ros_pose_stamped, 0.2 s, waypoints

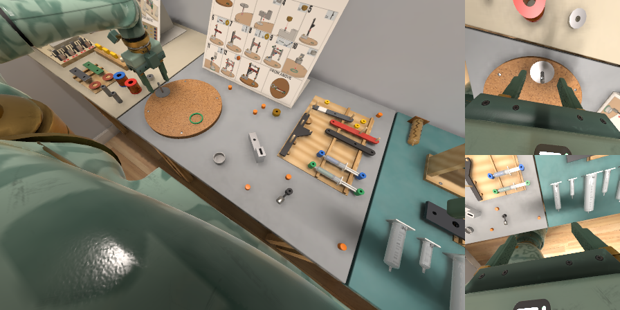R 347 -222 256, 0 0 -100, 0 -100 0, 110. L 427 530 55, 1 1 -100, 100 0 1, 63. Base. Head 34 63. Camera 180 36 435, 37 26 -89, 57 -82 0
right_pose: {position: {x: 0.3467, y: -0.2219, z: 0.2557}, orientation: {x: 1.000, y: 0.000, z: -0.001, w: 0.000}}
right_gripper: {position: 0.1100}
left_pose: {position: {x: 0.4274, y: 0.5300, z: 0.0554}, orientation: {x: -0.707, y: -0.707, z: -0.006, w: 0.002}}
left_gripper: {position: 0.0628}
base: {forward: 0.0000, left: 0.0000, turn_left: 0.000}
head: {pan: 0.601, tilt: 1.100}

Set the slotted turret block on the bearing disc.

right_pose: {position: {x: 0.3469, y: -0.2221, z: 0.2556}, orientation: {x: 1.000, y: 0.000, z: -0.001, w: 0.000}}
left_pose: {position: {x: 0.4274, y: 0.5173, z: 0.0757}, orientation: {x: -0.718, y: -0.696, z: -0.009, w: 0.008}}
base: {forward: -0.0001, left: 0.0000, turn_left: 0.000}
head: {pan: 0.599, tilt: 1.099}
